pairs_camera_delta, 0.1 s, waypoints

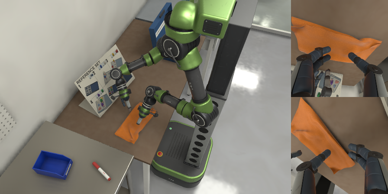R -118 64 1590, 14 73 67, -42 -57 70, 44, tips 0 -31 145, 12 30 146, -12 30 146. L -34 137 1532, -25 50 83, -37 75 -55, 44, tips 0 31 145, 12 -30 147, -12 -30 147. Base. Camera 1363, -1 -62 -78

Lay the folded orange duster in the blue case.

R: position x=+5 y=+16 z=-11 rotation rx=+4.3 ry=+18.9 rz=+14.0 thumb thumb_x=+0 thumb_y=+0 thumb_z=+0 index index_x=+0 index_y=+0 index_z=+0 middle middle_x=+0 middle_y=+0 middle_z=+0 | L: position x=+4 y=+1 z=-1 rotation rx=-1.6 ry=+5.3 rz=+7.4 grip=-1 thumb thumb_x=+0 thumb_y=+0 thumb_z=+0 index index_x=+0 index_y=+0 index_z=+0 middle middle_x=+0 middle_y=+0 middle_z=+0 | base forward=+0 left=+0 turn_left=+0.0
